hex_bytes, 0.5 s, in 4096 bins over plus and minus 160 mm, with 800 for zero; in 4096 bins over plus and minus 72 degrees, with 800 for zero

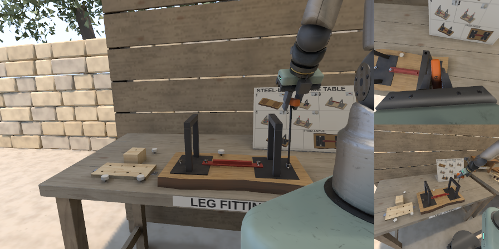R 318 118 728, 1 86 52, 100 -1 0, 19. Camera 355, -1 22 98, 100 4 0

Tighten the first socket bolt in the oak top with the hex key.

8167E37E68D08016A9FF2
